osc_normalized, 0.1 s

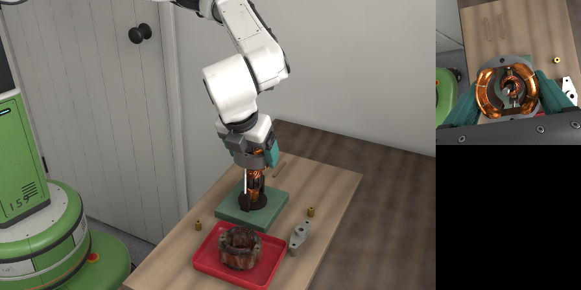R 764 212 164, -10 44 -89, 98 22 0, 76. Camera 1235 -386 677, -58 61 -54, 74 68 -3

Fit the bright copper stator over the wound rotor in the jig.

[-0.003, -0.001, -0.015, 0.000, 0.000, 0.000, -0.40]
